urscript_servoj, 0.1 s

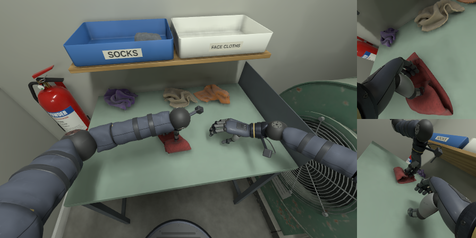R joints 43 62 -68 96 -39 35 92, 497 -178 853, 16 47 -87, 28 82 50, 56, tips 15 11 124, 21 82 125, 4 82 125, -12 83 122, -27 85 109. L joints 59 15 -79 94 31 -103 104, 524 30 834, -9 -6 -99, -83 -55 11, 44, tips 15 -17 124, 21 -77 125, 4 -76 125, -12 -77 122, -27 -79 109. Torso joints 690. Base. Head 0 49. Camera 128 0 1399, 66 0 -75, 0 -100 0
servoj([0.7550, 1.0763, -1.1830, 1.6712, -0.6777, 0.6192, 1.6081]) # right
rq_move(106) # right
set_thumb([0.015, 0.011, 0.124]) # right
set_index([0.021, 0.082, 0.125]) # right
set_middle([0.004, 0.082, 0.125]) # right
set_ring([-0.012, 0.083, 0.122]) # right
set_little([-0.027, 0.085, 0.109]) # right
servoj([1.0367, 0.2626, -1.3829, 1.6414, 0.5400, -1.7954, 1.8219]) # left
rq_move(138) # left
set_thumb([0.015, -0.017, 0.124]) # left
set_index([0.021, -0.077, 0.125]) # left
set_middle([0.004, -0.076, 0.125]) # left
set_ring([-0.012, -0.077, 0.122]) # left
set_little([-0.027, -0.079, 0.109]) # left
set_torso([0.690])
set_base([0.000, 0.000, 0.0000])
set_head([-0.0001, 0.8491])

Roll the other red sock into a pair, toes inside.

rq_move(107) # right
set_thumb([0.015, 0.012, 0.124]) # right
set_middle([0.004, 0.083, 0.125]) # right
servoj([1.0420, 0.2641, -1.3906, 1.6583, 0.5271, -1.8049, 1.8253]) # left
rq_move(139) # left
set_thumb([0.015, -0.018, 0.124]) # left
set_ring([-0.012, -0.076, 0.121]) # left
set_base([0.000, 0.000, 0.0002])
set_head([0.0020, 0.8461])
